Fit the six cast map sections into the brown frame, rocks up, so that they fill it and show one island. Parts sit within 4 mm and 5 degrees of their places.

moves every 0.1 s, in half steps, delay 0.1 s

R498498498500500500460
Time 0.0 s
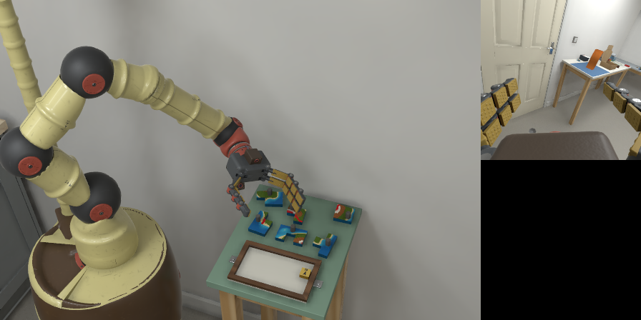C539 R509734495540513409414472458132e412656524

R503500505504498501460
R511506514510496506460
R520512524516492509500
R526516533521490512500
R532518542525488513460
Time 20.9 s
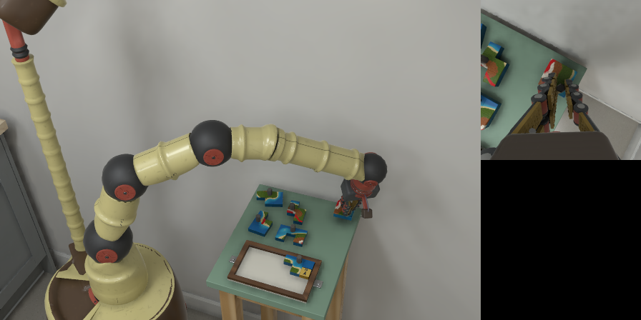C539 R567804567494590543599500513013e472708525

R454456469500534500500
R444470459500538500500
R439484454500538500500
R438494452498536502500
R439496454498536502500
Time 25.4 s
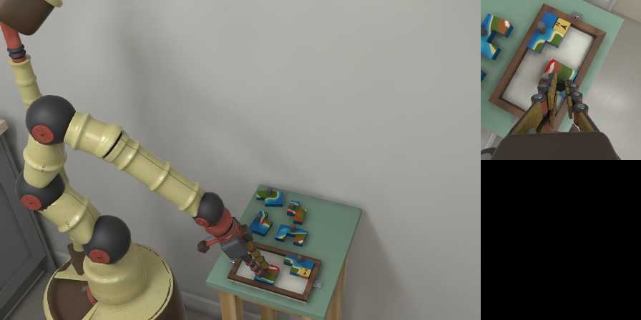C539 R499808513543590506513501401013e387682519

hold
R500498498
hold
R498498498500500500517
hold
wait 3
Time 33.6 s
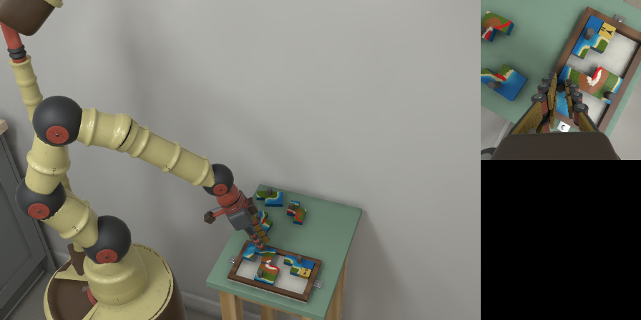C539 R501807536537593505513500401013e392681517

R498508500
hold
R500500498
hold
hold
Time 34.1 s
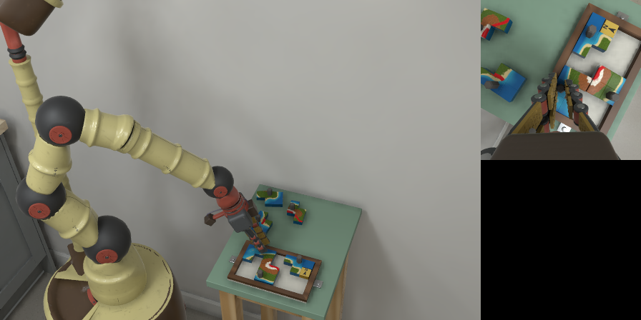C539 R501809536537593505513500401013e394682517

R500498498500500500517
hold
hold
hold
hold
hold
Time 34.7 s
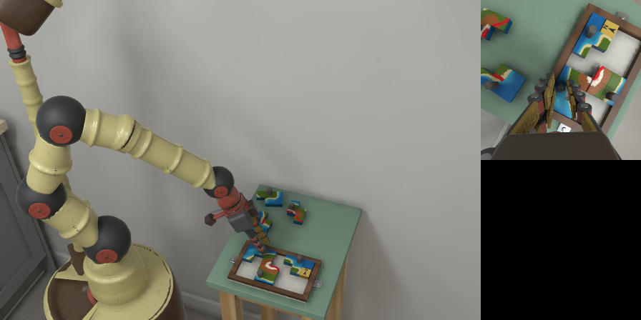C539 R501809536537593505513500401028e394682517

hold
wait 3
R498480498
R501462504
R511444524
R525442550500498500500
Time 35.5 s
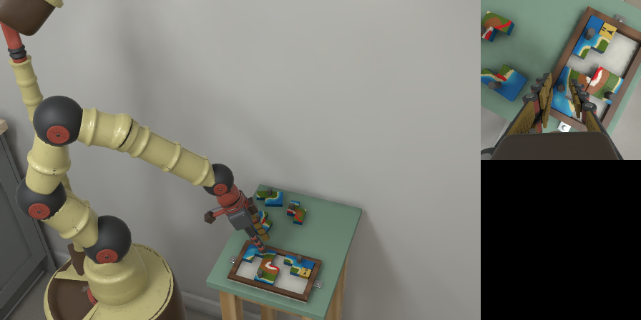C539 R501804537537593505513500401030e391681516

R541460573
R552484585502496500500
R553498591502494498500
R553500593502494498500
R551502591502494498500
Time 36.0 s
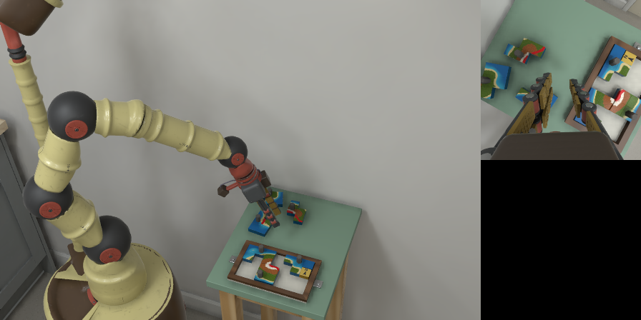C539 R512798557538593506516499401030e405680520

R550508587
R540512571504496499500
R528512551504496499500
R516506527
R507502511
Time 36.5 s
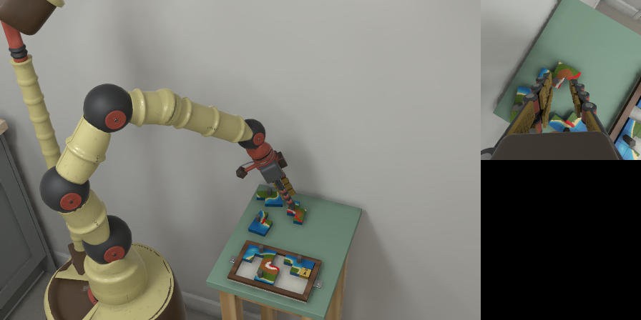C539 R523801575537593507519500402030e418682528

R502498502
hold
hold
R500498498
R500500498
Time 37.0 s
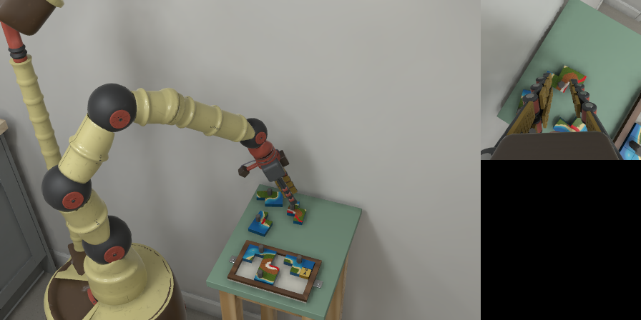C539 R524801577538592508519500402030e419683528

R502510498
R506522499
R506532499500498498500
R504530499
R500522498
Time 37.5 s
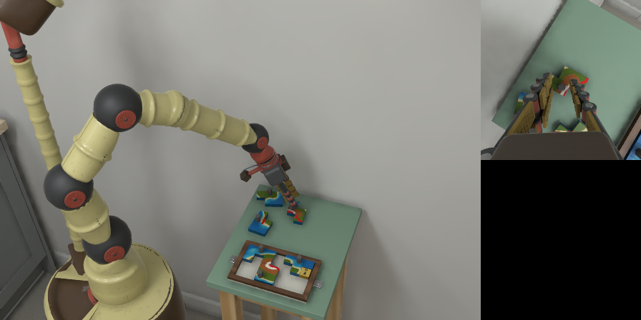C539 R525807577538592508520500402030e423684530

R500510498
hold
hold
R499496496502500500470
hold
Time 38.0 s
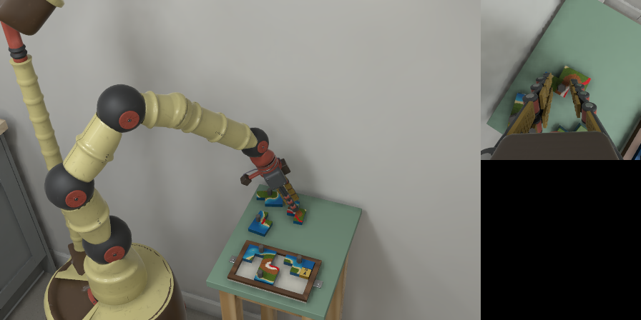C539 R525809577539592508520500402030e423685531

hold
hold
hold
hold
hold
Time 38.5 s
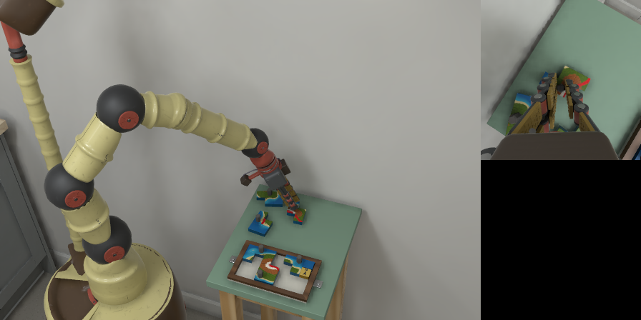C539 R525809577539592509520501402013e423685530

hold
hold
hold
R500492498
R500486498
R500478498
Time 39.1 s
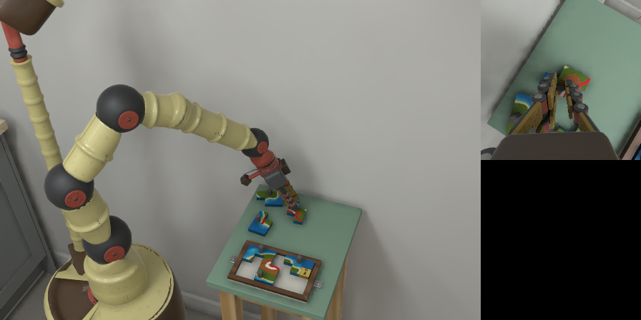C539 R525808577539592509520501402013e423685530

R498476498
hold
R499494496
R499498496
hold
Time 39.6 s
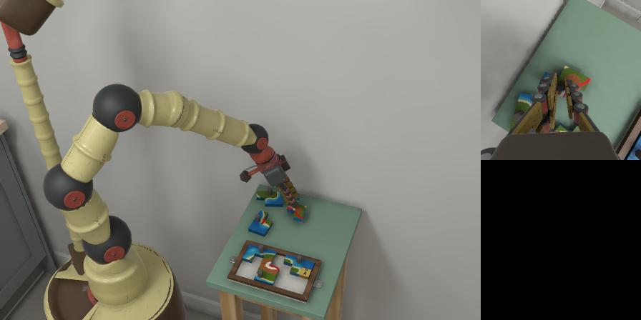C539 R525805577539592509520501402013e422684530

R497492497
R498476492500502500500
R496458482
R487450452500502500500
R476456421500502500500e451488464
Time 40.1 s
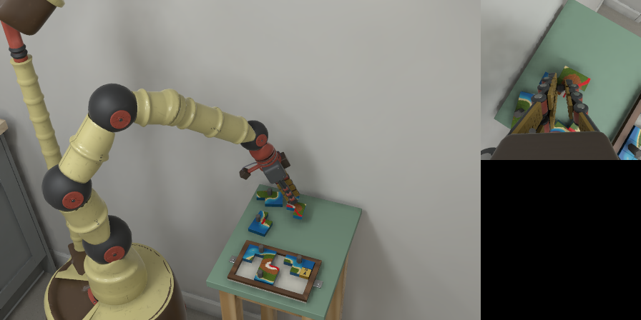C539 R524800575539592508519501402013e419683528

R472472400500504500500e447492465
R470488394e452496470
R472496392498504500500e456496477
R472498392498504500500e459498480
R472498392498504500500e460498486
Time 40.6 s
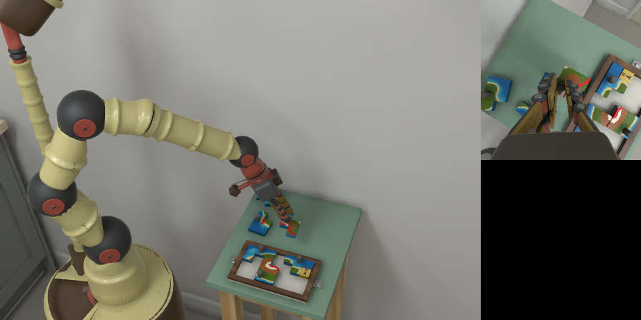C539 R517796547539592508517502401013e402680519

R470500394498504500500e463500492
R472508404e475502497
R476518417498504500500e488504501
R484522446e500506502
R492522471e506506501
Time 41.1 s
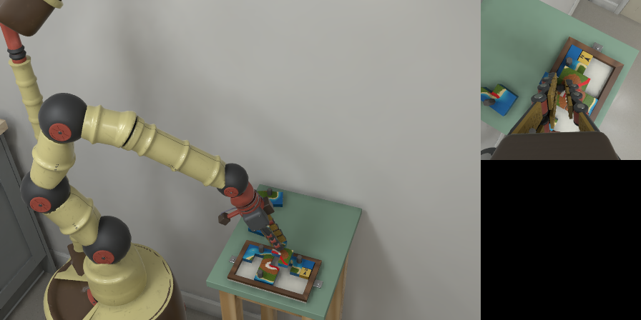C539 R511799525540591508515502401013e395680518

R497514488
R497508497
R498500498
hold
hold
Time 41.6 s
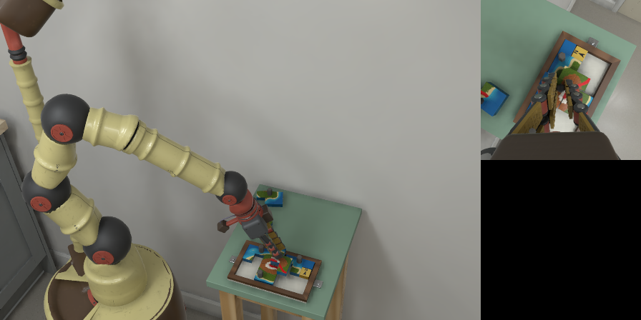C539 R511801524540592507514501401013e396681518

R500498498500500502500
R500500498
R500504498
R498508498
R498510498
R498510498
